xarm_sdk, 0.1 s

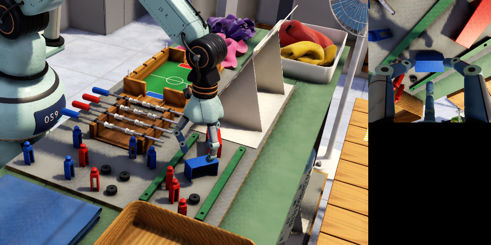R 576 -83 90, 6 -4 -100, 94 34 4, 64, tips 0 -40 147, 35 20 147, -34 20 147. Base. Camera 885 -962 726, -32 79 -52, 91 41 6
arm.set_servo_cartesian([576.2, -83.5, 89.8, 177.7, 3.4, 109.6])
arm.set_gripper_position(384)
arm.move_thumb(0.0, -40.4, 146.7)
arm.move_index(34.5, 19.8, 147.1)
arm.move_middle(-34.5, 20.3, 146.7)
base.move(0.0, 0.0, 0.0)

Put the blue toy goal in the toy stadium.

arm.set_servo_cartesian([575.7, -82.6, 80.5, 178.0, 3.4, 109.4])
arm.move_thumb(0.0, -40.5, 146.7)
arm.move_index(34.6, 19.9, 147.0)
arm.move_middle(-34.5, 20.3, 146.6)
base.move(-0.1, 0.0, 0.0)
